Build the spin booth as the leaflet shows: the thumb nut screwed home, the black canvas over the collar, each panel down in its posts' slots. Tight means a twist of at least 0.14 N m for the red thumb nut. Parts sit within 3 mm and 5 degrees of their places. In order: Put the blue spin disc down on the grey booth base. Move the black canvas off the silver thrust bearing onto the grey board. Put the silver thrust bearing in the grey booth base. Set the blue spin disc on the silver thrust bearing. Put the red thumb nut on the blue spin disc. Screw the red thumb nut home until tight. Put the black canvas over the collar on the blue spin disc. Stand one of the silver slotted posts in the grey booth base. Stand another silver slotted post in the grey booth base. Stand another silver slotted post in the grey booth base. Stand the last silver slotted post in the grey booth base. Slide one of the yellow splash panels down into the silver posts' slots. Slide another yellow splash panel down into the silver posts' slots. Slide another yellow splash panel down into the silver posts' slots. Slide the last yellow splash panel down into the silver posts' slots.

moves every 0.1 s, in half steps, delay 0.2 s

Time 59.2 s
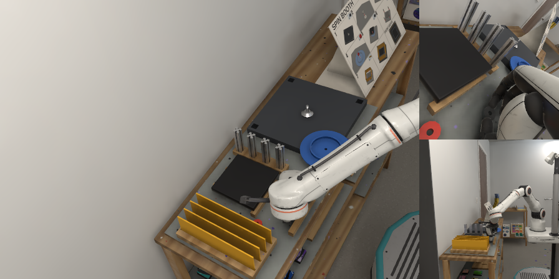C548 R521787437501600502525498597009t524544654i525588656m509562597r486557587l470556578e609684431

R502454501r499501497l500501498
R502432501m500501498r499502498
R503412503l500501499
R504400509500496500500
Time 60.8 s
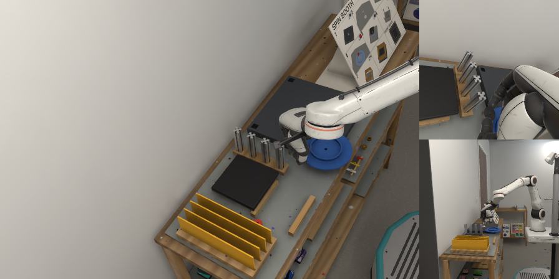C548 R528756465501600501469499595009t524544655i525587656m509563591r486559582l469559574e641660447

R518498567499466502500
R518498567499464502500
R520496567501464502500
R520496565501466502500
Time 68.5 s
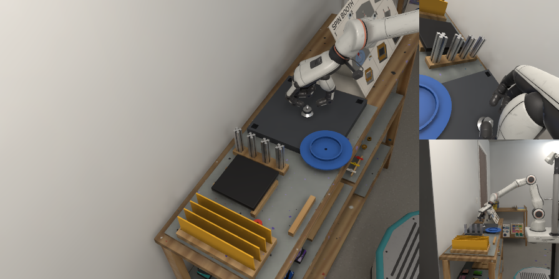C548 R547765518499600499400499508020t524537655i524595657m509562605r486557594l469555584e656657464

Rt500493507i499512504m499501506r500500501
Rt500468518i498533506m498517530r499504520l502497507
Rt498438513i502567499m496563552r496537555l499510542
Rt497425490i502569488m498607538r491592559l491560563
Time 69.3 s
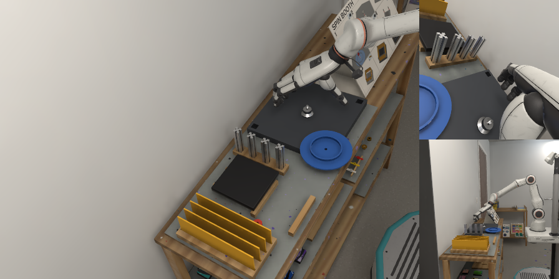C548 R547765518499600499400499508136t520454657i526675652m506670655r480659657l457641646e655657464

Rt501498497l501505493
R503498497t500502500i500498503m500498503r500501501l503497504
R507498481500494500500t500509505i500492509m500491510r500492510l503492509
R510500461500486500500t500511511i500489512m500488512r500489512l504488513
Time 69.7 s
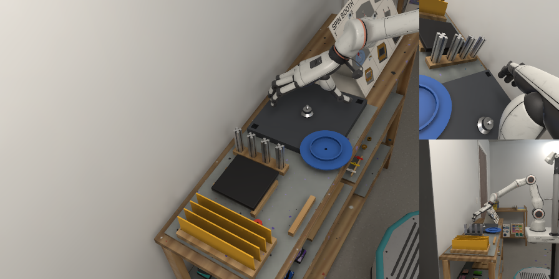C548 R547765518499600499400499508136t521448649i530684647m505685649r482685643l456677619e655657464

R514502438498478499500t500513512i500488512m500488512r500488511l502488512
R519502420496474501500t500511509i500487511m500487511r500487511
R521502410496470501500t500511506i500491507m500493506r500490508l500496503
R522502407496468499500t500507504i500494505m500494504r500495504
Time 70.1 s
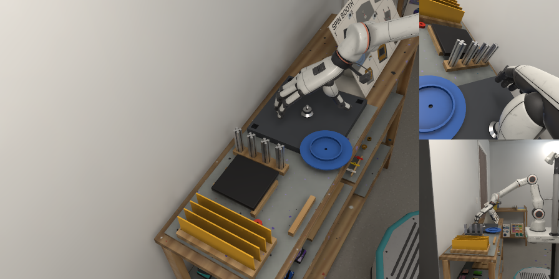C548 R549766508500600498400500496136t521461661i530672661m505671663r482671657l460662635e658657462

R522502409496468499500i500496503m500497502r500498502
R520502416496472499500t500499501i500499500m500499500
R515510442494480498500t500496498i500495502m500497501
R509514465494488498500t500493495i500500501m500499500
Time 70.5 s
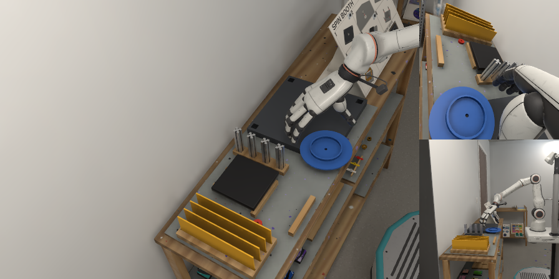C548 R554766488500600497404499473136t521470667i530663668m506663669r482664664l460660637e663655457

R504510485496494499500t500500499i500500501
R503502495t500507503i500500499
Rt500516507i500493502m500497501
Rt500502501i500501500m500501501
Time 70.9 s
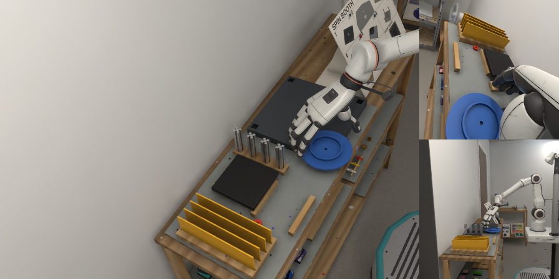C548 R555768481501600495406499465136t521467665i530662669m506662669r482664665l460660637e663655456

R500500500t500502500i500499501m500500501
R500512500t500494498i500504499m500502500
R498528499
R500538500i500502499
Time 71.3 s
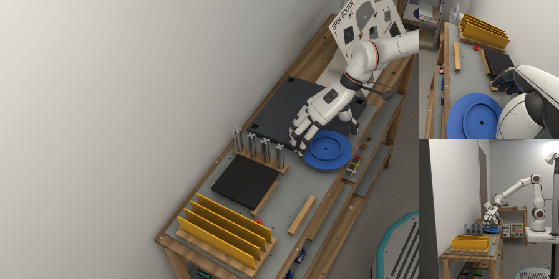C548 R555769481501600495406499465136t521474668i530660670m506662670r482664665l460660636e663655456

R502540501
R502536501
R502528501
R502516501
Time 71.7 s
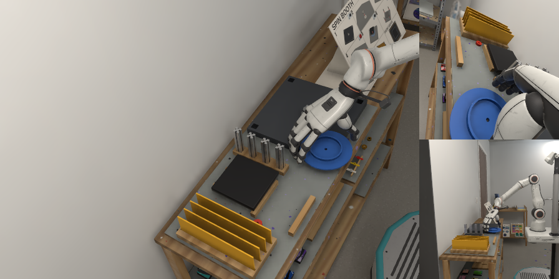C548 R555777481501600494406499465136t522471667i530662669m506663670r482664665l460660636e659656459

hold
hold
hold
Rt500506504i500494504m500494504r500493504l500497503
Rt500512507i500489507m500488507r500488507l500492506
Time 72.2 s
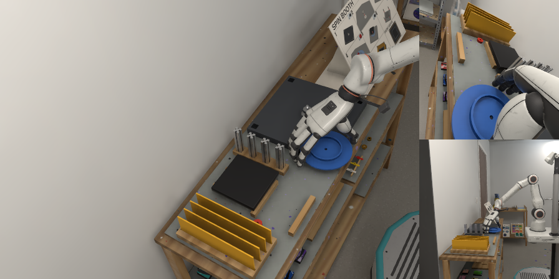C548 R555780481501600495406499465136t522471667i530662669m506663670r482664665l460660636e657656460

Rt500512507i500487508m500487507r500487507l500490508
Rt500506503i500487506m500488504r500488504l500489507
Rt500512502i499493501m500500498r500498502l500495503
Rt500526505i499488503m500499499
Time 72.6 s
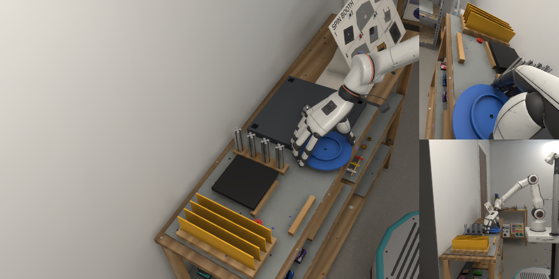C548 R555780481501600495406499465136t521476672i530656674m506652677r482651672l460651643e657656460

Rt501538506i499484503m500497499
Rt501532505i499481505m500492501
Rt500530505i499477507m501488502r500494501l500499501
Ri499475507r500492501
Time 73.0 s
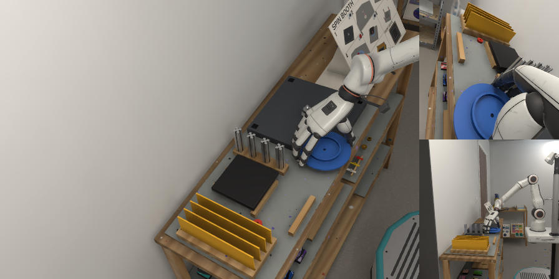C548 R555780481501600495406499465136t522484674i530657673m505654675r482651673l460647645e657656460

Rm501487502r500493501
hold
hold
Rt499515503i499489504m500494501r501498501
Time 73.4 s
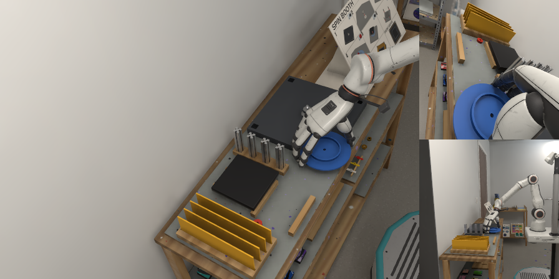C548 R555780481501600495406499465136t522482674i531656673m505653675r482649673l460646646e657656460

Rt500501500i500500501m500500501r500499500
Rt500499499i500501499m500501499r500501500l500501499
Rt500498499i500500499m500501499r500501500l500502498
Rt499498498i500504497m500501498r500502499l500503498
Rt499498498i500502498m500503498r500503498l500504498
Rt499491494i500505496m500508494r500509494l500511493
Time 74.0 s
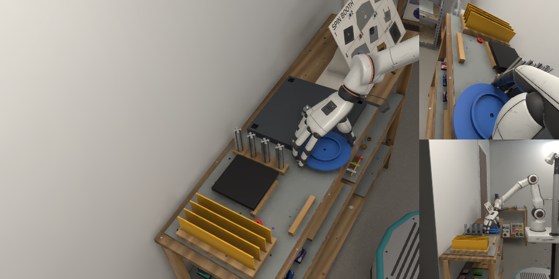C548 R555780481501600495406499465136t523480673i531658672m505655675r482650672l460647646e657656460

Ri499502498m501508495r501509494l500510493
Rt499494497i499501499m501505498r501509494
hold
R502488501l500501499
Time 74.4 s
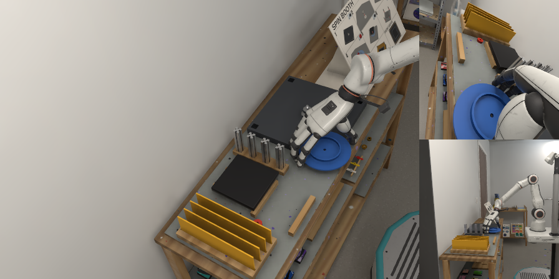C548 R555780481501600495406499465136t522472668i530663668m505662669r482658667l460657639e657656460

R502468501m500499500
R498466499
R495486497501500502500
R495510497
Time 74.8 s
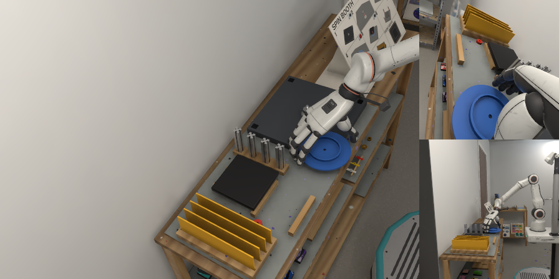C548 R555777481501600495406499465136t521471667i530662669m506663670r483663664l460658638e659656459

R498528499
R500528500
R502514501
hold
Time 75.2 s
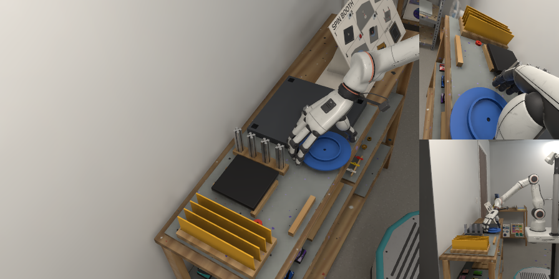C548 R554778480500600495406499465136t521471667i530662669m506662670r483663664l460658639e658656459

hold
hold
Rt500505503i500494504m500495504r500495504l500487509
Rt500511506i500488507m500489507r500490507
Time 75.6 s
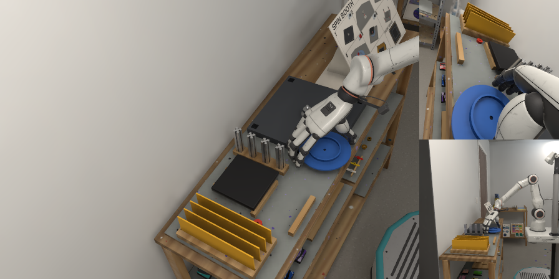C548 R554780480500600495406498465136t521471667i530662669m506662670r483663664l461657639e657656460

Rt500511507i500487508m500488508r500489507
Rt500504503i500488506m500487505r500488505
Rt501507501i500496500m500501498r500496502l499504498
Rt501521504i499490502m500500498
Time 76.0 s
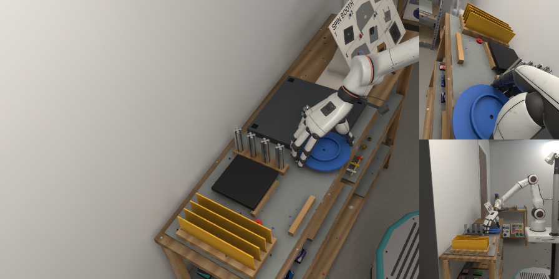C548 R554780480500600495406498465136t521476672i530655674m506652677r483653671l461643648e657656460

Rt501535506i499486503m500498499
Rt500531505i499483505m500492501
Rt499529505i499477507m500487502r500495501l500499500
hold
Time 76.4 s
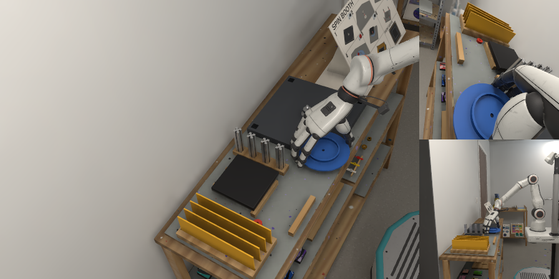C548 R554780480500600495406498465136t522484673i530656673m506654675r483651672l460647646e657656460

Rt499527504
Rr500494501
hold
R502492501
R502480501t497528504r501497501
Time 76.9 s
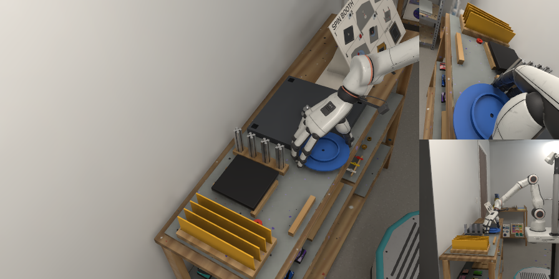C548 R554780480500600495406499465136t522483674i530656673m505653676r482649672l461641649e657656460

R500460500
R501438502t496524504i499480506m501490502
R499434520500504500500t496520503i498482505m502489502r501495501
R493450552500514500500t496517502i498483505
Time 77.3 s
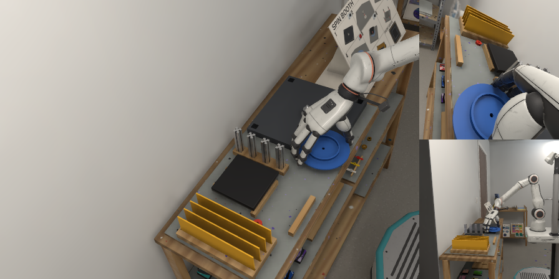C548 R554776480500600495406498465136t523483674i530657673m505653676r482650672l461641649e659656458

R486472579498524499500t496516502m501489502
R485490591499528498500t496515502i498481506
R486498595501528498500t496514502i498482506
R486498593502526501500t496513502
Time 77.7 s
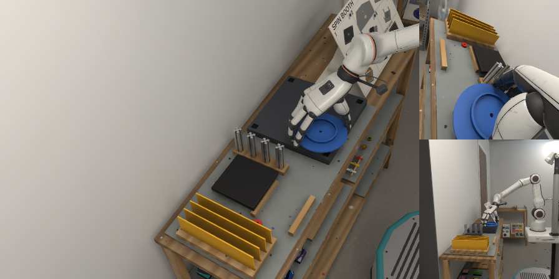C548 R552766490499600495403498474136t522483674i530657673m506654676r482650672l461641649e661656458

R487496592502526501500
R485498589502526501500t496512502i499484505m501490502r501496501
R487502573502522501500t496511501i499485504m501491501
R494510548502516501500r501497501
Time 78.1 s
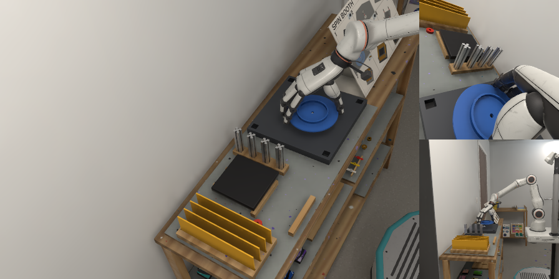C548 R548766511500600494400499495136t521482674i530657673m506653676r482649672l461641649e655657464

R498510524t498510501i498486504m501492501
Rt498519504i498480506m501489502r501495501
Rt498525504i498477506m501487502r501494502
Rt499527504r501495501
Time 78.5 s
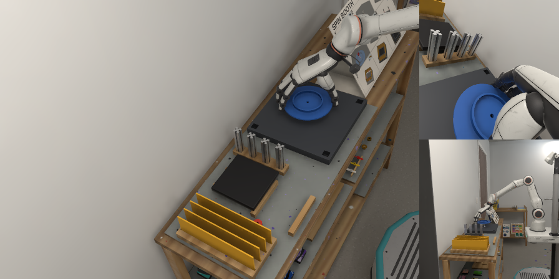C548 R546768523499600494400500507136t520482673i530656673m506653676r482649672l461641649e651659469

R502498499502502501500i498479505m501489501r501497501
Rr501496501
hold
R502500501
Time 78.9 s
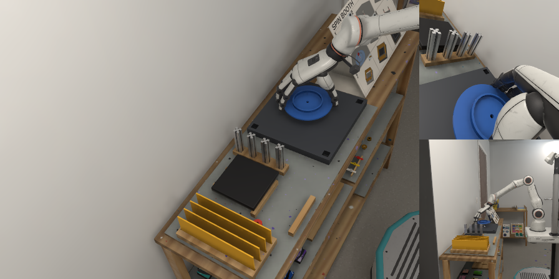C548 R546768523499600495400499507136t520482673i530655674m506652676r482649673l461641649e652659468

R501506498498498501500
R501510498
R502510499t498525503i497477506m501486502r501494501
R502506501
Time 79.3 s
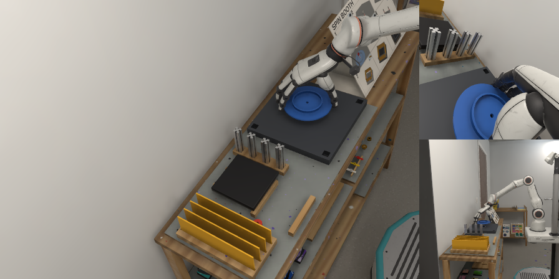C548 R546769522499600494400499507136t521483674i530655673m506653676r482649673l461641649e651659469

R502502501
R500502500t497519503i498480506m501487502
R500504500t496516502i498482506m501488502r502495501
R501506498t496515502
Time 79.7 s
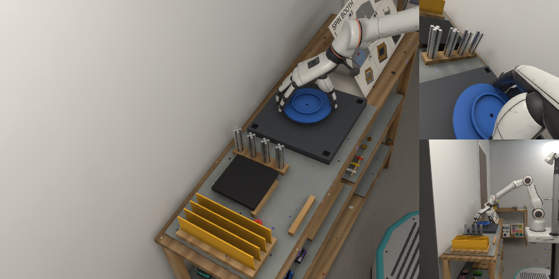C548 R546770523499600494400499507136t522483674i530656673m506653676r482649672l461641649e651659469

Rt496515502i498481506m501489502r501496501
Rt496514502
R500500500t497513502i498483505
Rt497512502i498484505
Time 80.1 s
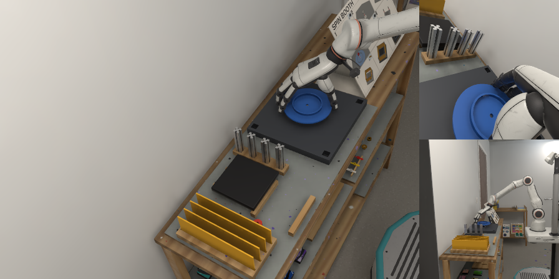C548 R546771522498600494400499507136t522482674i530656673m506653676r483649672l461641649e651659470

R500500500m501490502
R502506501t497512502i498483505
R502510499t497512502i498484505
R502510499i498485504m501491501r502497501
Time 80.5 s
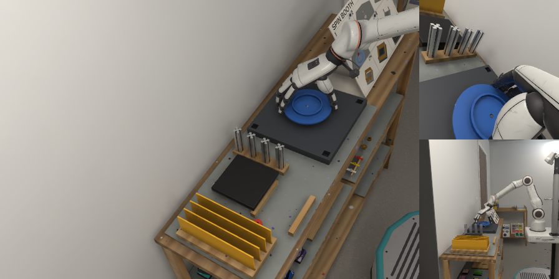C548 R546772522498600494400499507136t521481674i530656674m506652676r482649672l461641649e650659470

R502508499t497511501i498486504m501492501
Ri498487504
Ri498485505r501496501
Rt498520504i497480506m501489502r501495501
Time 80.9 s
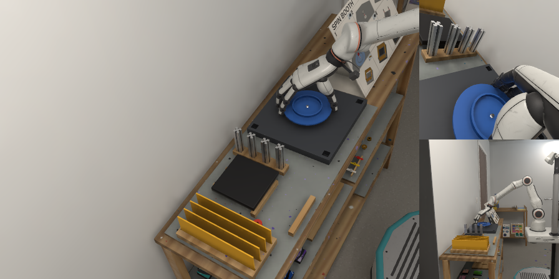C548 R546773523498600494400499507136t521481673i530656673m506652676r483649673l461641649e650660470

Rt497525504i497476506m501487502r501494501
R502502499t498526504
R502492501r501496501
R502488499r501498501
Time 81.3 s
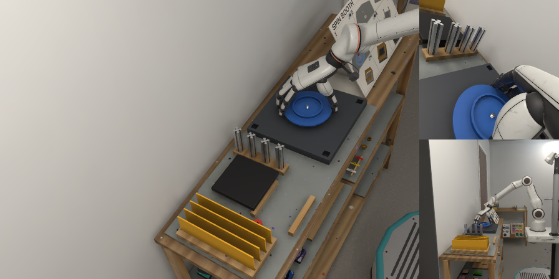C548 R546774522499600494400499507136t521481673i530654674m506651677r483648673l461641649e649660470

R505492497
Rr501495501
R504498499
R502498501
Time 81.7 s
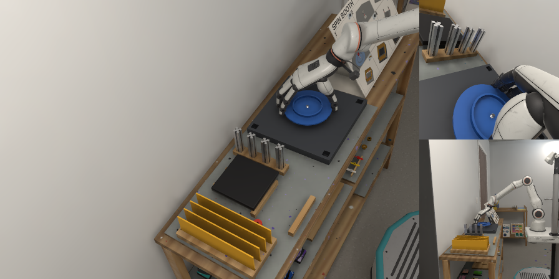C548 R546773522498600494400499507136t521482673i530654674m506651677r482648673l461641649e650660470

R497498503
R497498503
hold
R500496500
R501496496
hold
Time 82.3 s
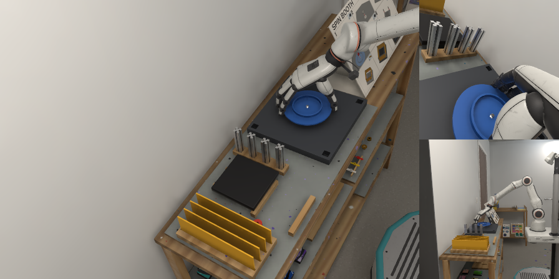C548 R546773523499600494400499507136t522481673i530654674m506651677r482648673l461641649e649660470

R503498503
R505498503
Rt497525504r502496501
R502500501
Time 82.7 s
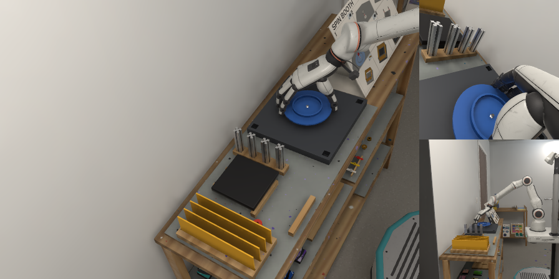C548 R546773523498600494400499507136t522481673i530654674m506651677r482648673l461641649e650660470

R501504498
R502504499
hold
hold
Rt497518504i498483505m501490502r501496501l499504498
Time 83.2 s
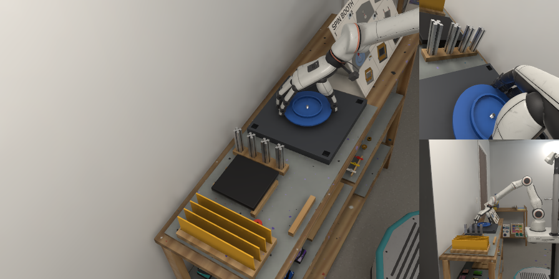C548 R546774523499600494400499507136t521481673i530654674m506651677r483648673l461641649e649660471

Rt499506502i499494502m500497501r500499500l500501499
Rt500500499i500501500m500501500r500501500
Rt500500499i500501499m500501499r500502500
Rt500499499i500502498m500502498r500502499l499504498
Rt500498499i500502498m500502498r500503499l499506497
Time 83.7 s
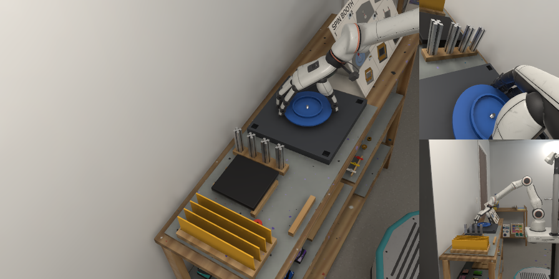C548 R546774523499600494400499507136t521479672i530656673m506652677r482649673l462638650e649660471

Rt500495497i500505496m500507495r500507496l499509495
Rt499493495i500507495m500510493r500513492l500510495
Ri500504497m500508495r500509494l499516490
Rt500497498m500504498r500507496l500512492
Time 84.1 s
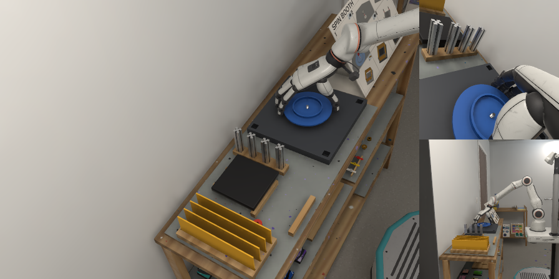C548 R546774523498600494400499507136t521475670i530659670m506658673r482655670l462642648e649660471

R501496498l499510493
R502476499t501499500l499506496
R502454501
R502446501
